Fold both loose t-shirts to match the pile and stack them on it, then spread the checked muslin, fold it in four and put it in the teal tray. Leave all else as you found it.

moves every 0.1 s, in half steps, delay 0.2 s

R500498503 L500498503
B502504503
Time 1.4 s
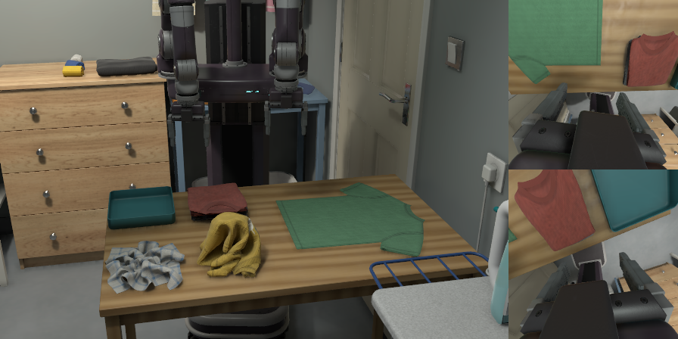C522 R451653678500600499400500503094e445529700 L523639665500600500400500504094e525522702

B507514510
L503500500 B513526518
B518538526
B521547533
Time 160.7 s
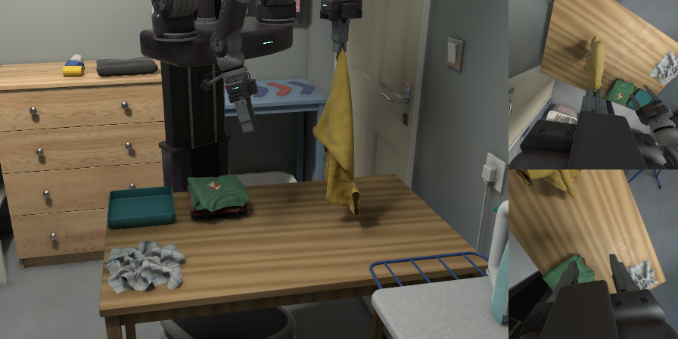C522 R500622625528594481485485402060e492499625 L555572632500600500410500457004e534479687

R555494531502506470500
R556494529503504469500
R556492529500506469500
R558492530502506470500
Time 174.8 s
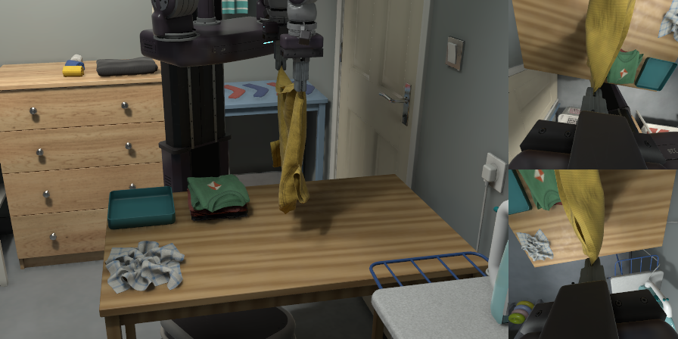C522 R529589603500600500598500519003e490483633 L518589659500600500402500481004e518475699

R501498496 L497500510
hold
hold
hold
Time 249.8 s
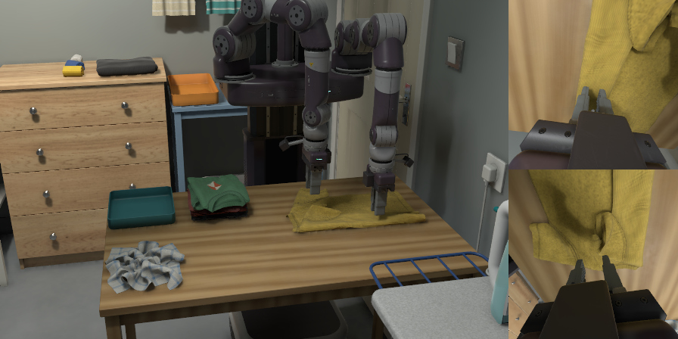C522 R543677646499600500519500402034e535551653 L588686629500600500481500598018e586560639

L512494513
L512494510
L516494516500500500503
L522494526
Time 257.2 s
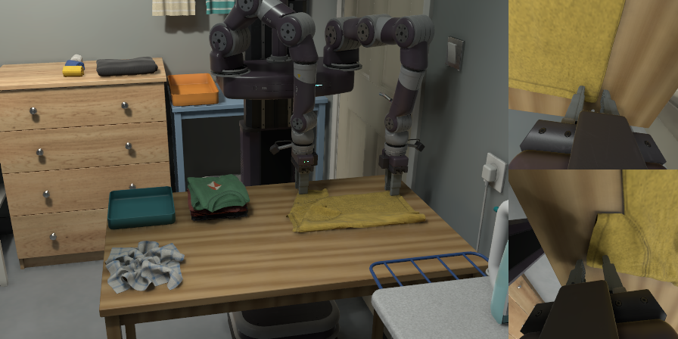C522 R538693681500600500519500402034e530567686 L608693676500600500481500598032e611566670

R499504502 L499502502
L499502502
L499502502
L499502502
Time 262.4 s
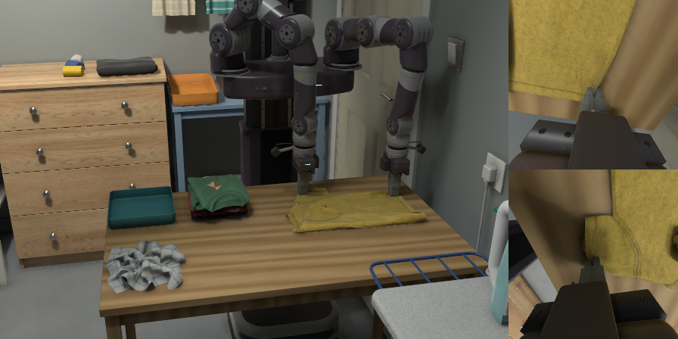C522 R539694677500600500519500402003e530567684 L609694673500600500481500598004e611567670

R499502502
L499502502
R497504500
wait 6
R499502502
hold
R499504502
hold
hold
hold
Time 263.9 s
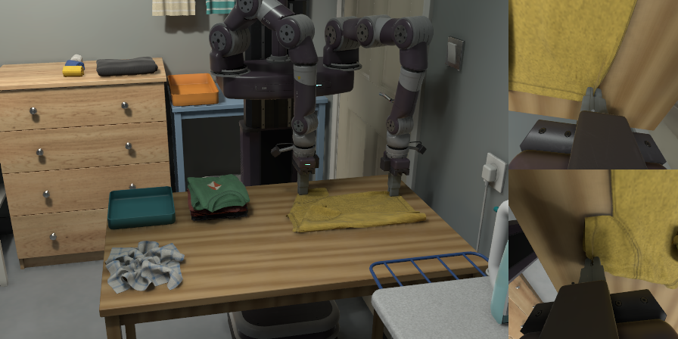C522 R539694677500600500519500402003e530567684 L609694673500600500481500598004e611567670

R499500502e508500494 Le502504501
R497494500e503496497 L499500502501502498500
R498488499e491490505 L500496500
R498482499e488488508 L498492499500500500500
R500476497e486482507 L497490500
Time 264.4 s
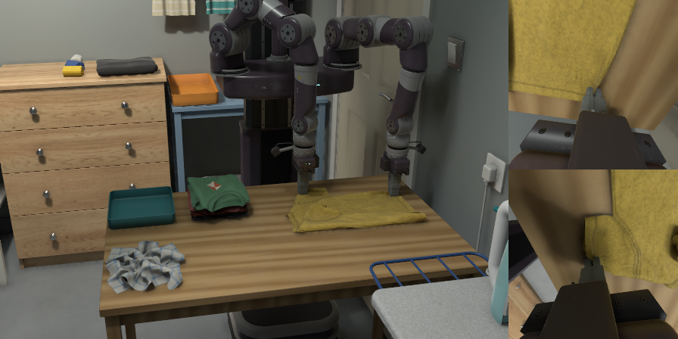C522 R539693677500600500519500402003e530567683 L609694673500600500482500598004e610567669

R501472493 L498488499
R500468487 L500486497
R501468483 L500484494
R504468477 L499484492
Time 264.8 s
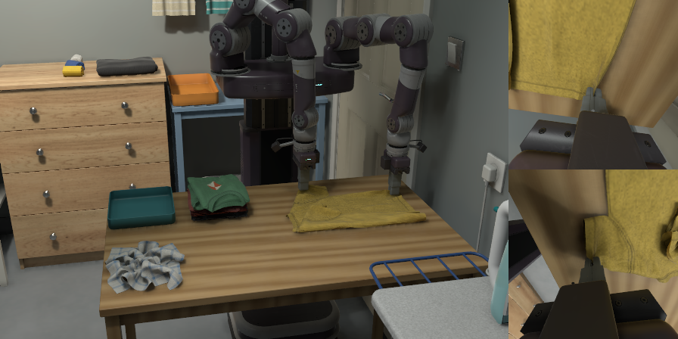C522 R539688676500600500519500402003e527563685 L609692673500600500482500598003e610565670

R505468473 L499484492
R504470470 L499486492
R506472468 L501486490
R507474464 L502488488
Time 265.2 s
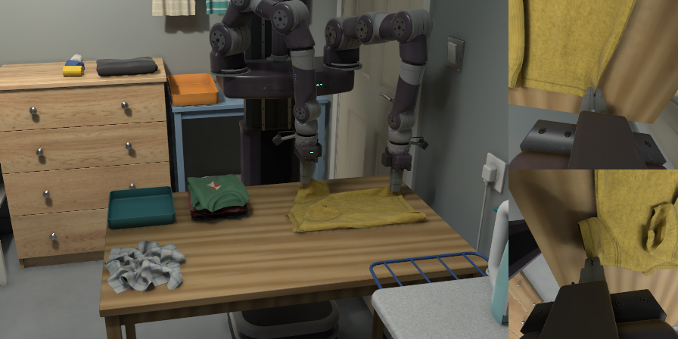C522 R540681671500600500519500402003e525557683 L609689671500600500482500598003e609561670

R507480461 L502490486
R508484460 L502490486
R508488457 L502492486
R508492457 L502496486
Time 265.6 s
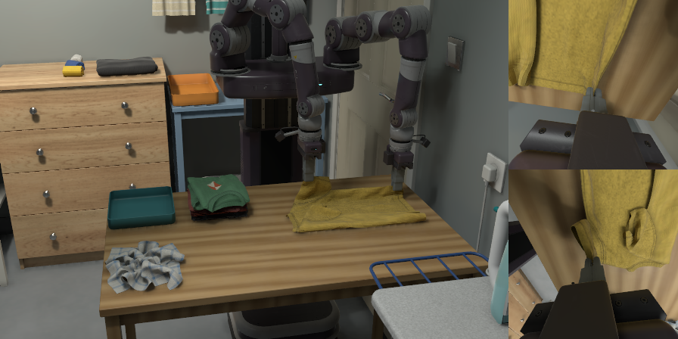C522 R542676663500600500519500402003e523553680 L610686668500600500482500598003e608559670

R508496457 L502496486
R508500460 L502498486
R507504461 L502500486
R508510462 L501502490
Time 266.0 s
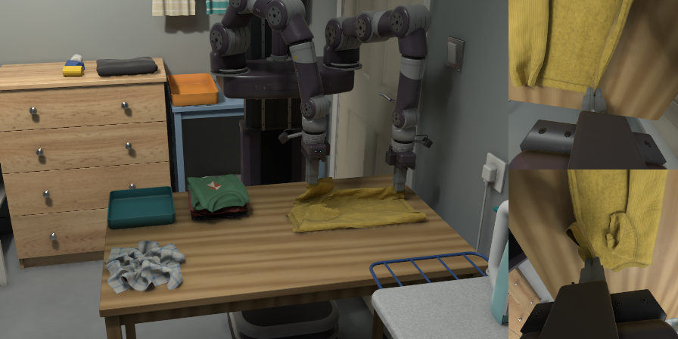C522 R544674653500600500519500402003e522554676 L610685664500600500482500598003e608558670

R506514465 L501504490
R504518470 L501506490
R505520473 L501508490
R504522477 L501508493
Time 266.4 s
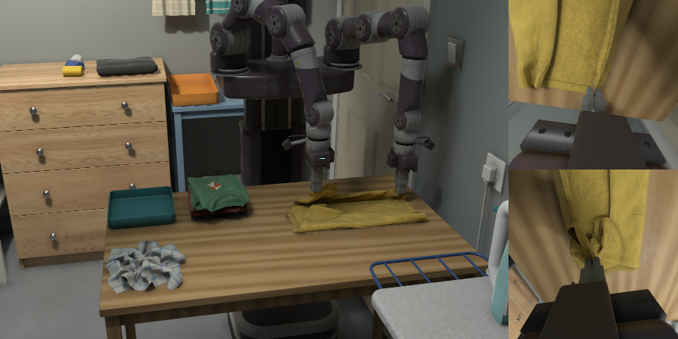C522 R546676644500600500519500402003e522559671 L611686661500600500482500598003e607559669

R503524481 L500508494
R500524487 L500508497
R501522490 L500508497
R500520494500500500500 L498508499
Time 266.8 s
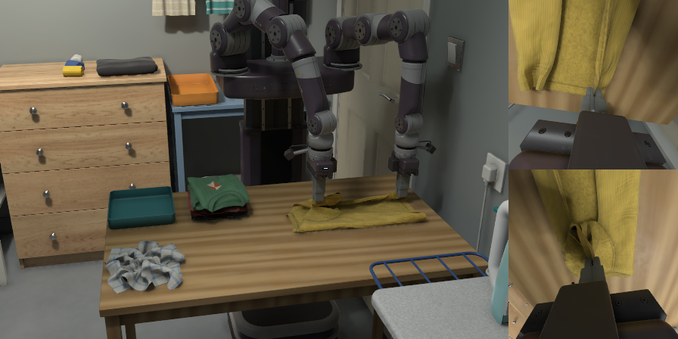C522 R547682638500600500519500402003e523566668 L612688659500600500481500598003e607562669

R498518499 L497506500
R499514502 L499504502
R499508502 L499502502
hold
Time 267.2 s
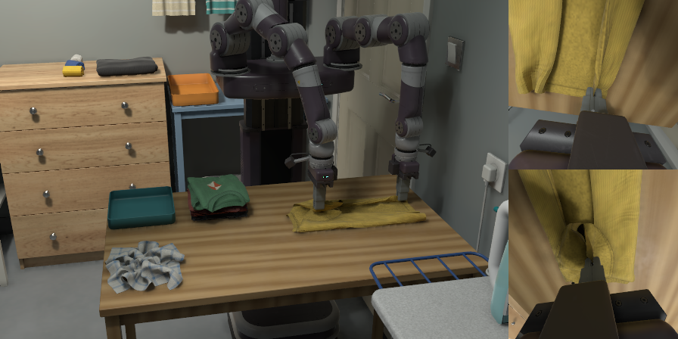C522 R547687637500600501519501402003e523571667 L612690659500600500481500598003e607564668

hold
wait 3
L497500503
hold
hold
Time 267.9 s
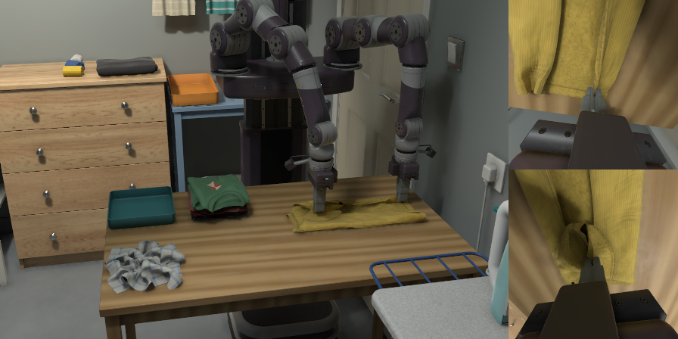C522 R548688637500600500519500402003e523572667 L612691659500600500482500598003e607565668

hold
R498500499 L498496499
hold
R498498496 L498496496
R500498494 L500496494
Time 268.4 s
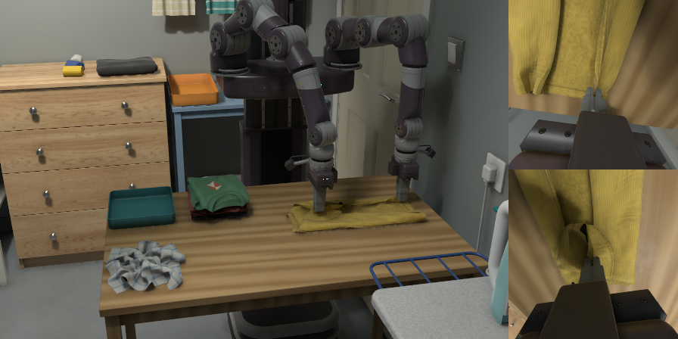C522 R548688637500600500519500402003e523572666 L612691659500600500482500598003e607565668

R500498494 L500496494
R501498493498500499512 L501496493498500499511
R501498490 L499496492
R501498490500500500519 L499498492500500500521
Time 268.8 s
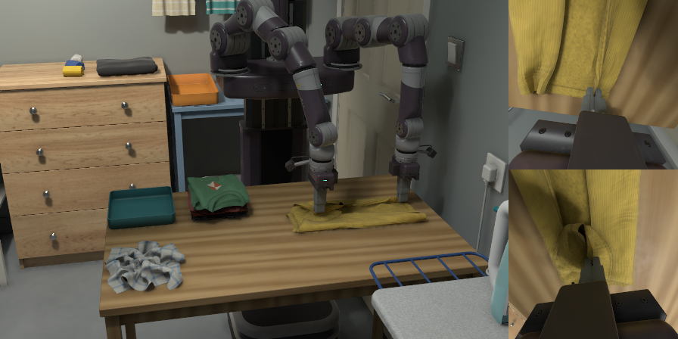C522 R548688635500600500519500402003e523573666 L612691657500600500482500598003e607564668

R499498492 L501498490
R501498490500500500504 L501498490500500500505
R500498487 L502496488
R500498484 L502496486
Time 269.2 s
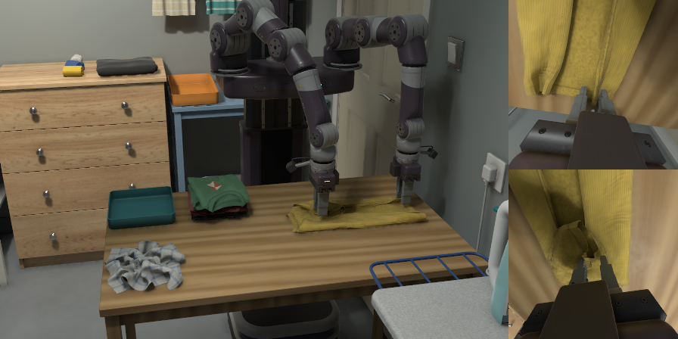C522 R548688633500600500519500402027e523574665 L612690655500600500482500598024e606565668

R501498483 L501496483
R501496480500500500503 L503494481
R502494478 L501494483
R503496481498498499500 L500492487500498500503
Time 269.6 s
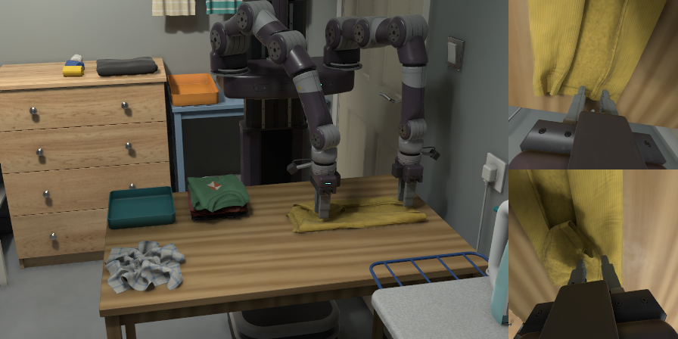C522 R549688629500600500519500402031e523576664 L613690652500600500482500598029e606565667

R503492481498490499500 L498490493500490500500
R501488483500482500500 L494486498498482499500
R501482483500478500500 L489478501498478499500
R501478483500476500500 L484472500500476500500
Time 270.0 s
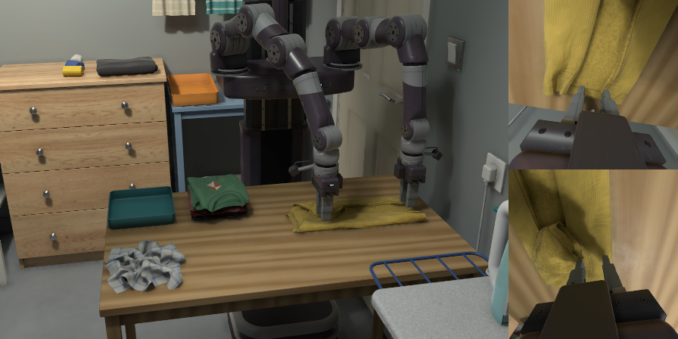C522 R550687624500600500522500403034e522577662 L614689648500600500478500598032e605565667

R501472483500476500500 L483468499500476500500
R502468486500476500500 L480464499500476500500
R500464487498478499500 L476462498500476500500
R499464489500480500500 L476462498500480500500
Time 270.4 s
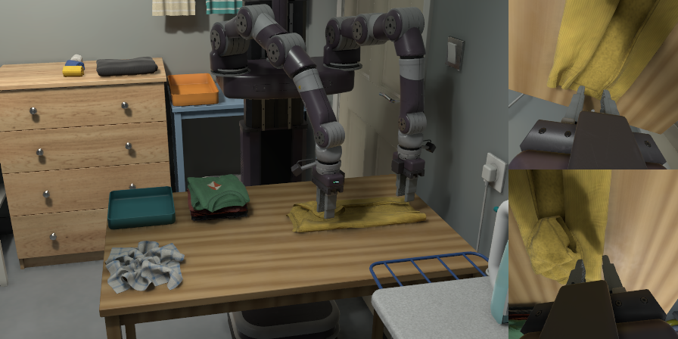C522 R551682620500600500539500408034e522576661 L611683648500600500461501592032e603559667

R501468490500482500500 L478464498502482501500
R501472493500486500500 L481468497502486501500
R500480497500490500500 L486476498500490500500
R498486499500492500500 L490484499500492500500
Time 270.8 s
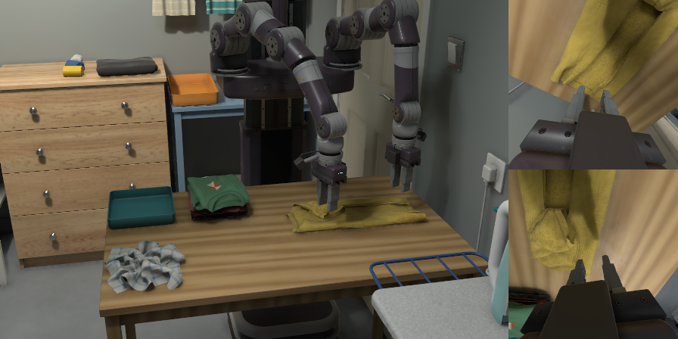C522 R551675617500600500554500416034e521572660 L606675647500600500446500584032e598552668

R498492499 L493492502
hold
hold
R502500504500494500500 L489500504500494500500
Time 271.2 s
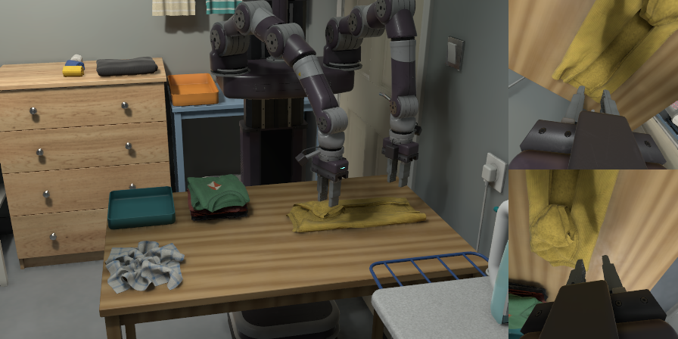C522 R551672616500600500559500419034e521570660 L604672647500600500441500581032e597549669

R508502506500486500500 L475502508500486500503
R514504509500478500500 L461504509498478499500
R518504510498470499500 L451506511500472500500
R519506511498468499500 L447506513500468500500
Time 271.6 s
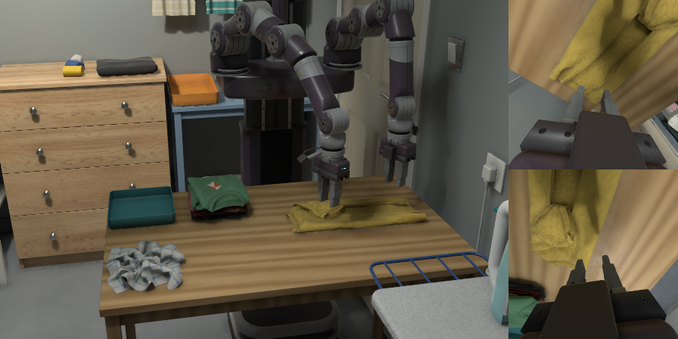C522 R552673617500600500563500422034e522570661 L602672647500600500437500578036e595549668

R519508511500468500500 L446506515500466500500
R519508511500466500500 L445508516500466500500
R519508511500466500500 L444508513500468500500
R519506511500468500500 L446508512500468500500
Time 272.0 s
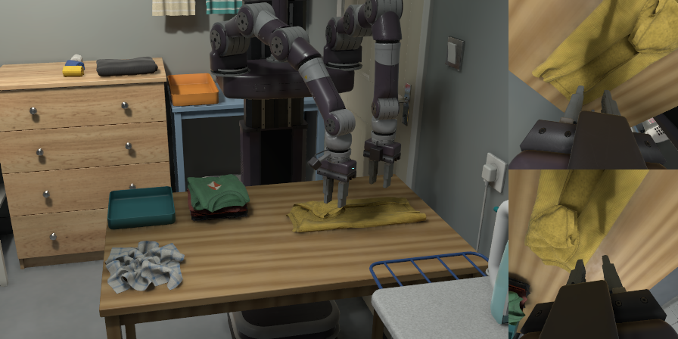C522 R557674619500600500579500439034e525573662 L590674650500600500421500561035e587549666

R519506511501470498500 L450506513500468500500
R515504510501476498500 L458504512500476500500
R509502508498484499500 L471504510500484500500
R505500504498492499500 L485502506500490500500
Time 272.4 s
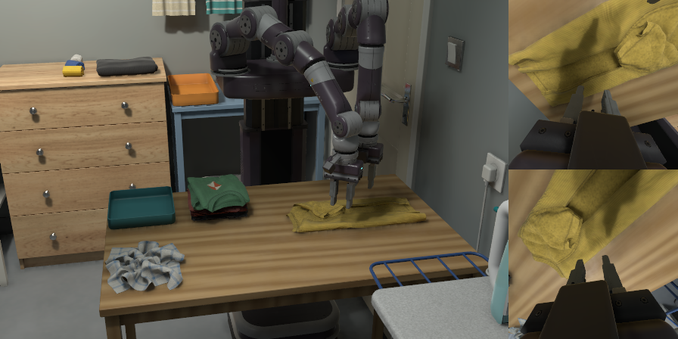C522 R562676621500600500592500461034e527576663 L579676653500600500408500539035e578550664

hold
L499498502
R499498502500500500500
hold
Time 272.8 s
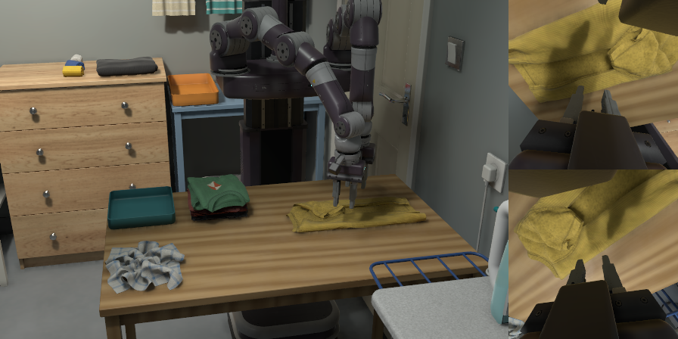C522 R563677622500600500595500468034e528576664 L575677653500600500405500531035e575551664

B500500501
B502499508
B507496520
B511493534
B515492547
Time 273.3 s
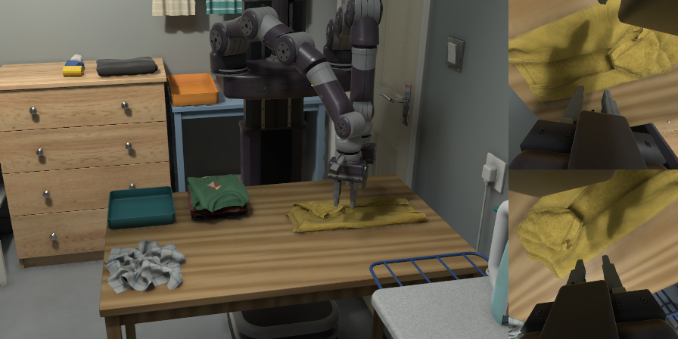C522 R564677622500600500595500469034e529576663 L576677654500600500405500531035e575551664

B519490557
B522489564
B523488569
B523488571
